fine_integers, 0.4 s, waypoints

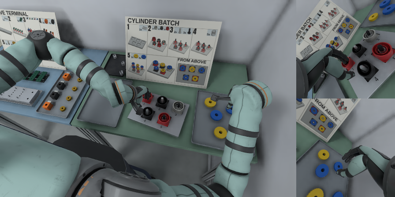R 465 -448 122, 0 0 -100, 99 -16 0, 32, tips 13 17 105, 20 62 106, 6 62 105. L 396 -117 87, 1 -1 -100, -98 21 -1, 36, tips 13 -15 105, 20 -64 106, 6 -64 105. Base. Camera 74 -296 661, 50 24 -83, 32 -94 -8
46508,-44785,12158,23914,20366,65,3235,1264,1706,10490,2004,6205,10586,556,6196,10516,39642,-11697,8657,-19703,24468,-216,3602,1259,-1504,10451,1989,-6354,10566,573,-6376,10513,0,0,0

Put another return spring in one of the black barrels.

46491,-44808,12156,23916,20360,61,3257,1278,1686,10491,2001,6211,10583,553,6215,10515,46092,1307,8780,-20069,24162,29,3591,1274,-1538,10444,1987,-6375,10568,567,-6358,10532,10,-2,0
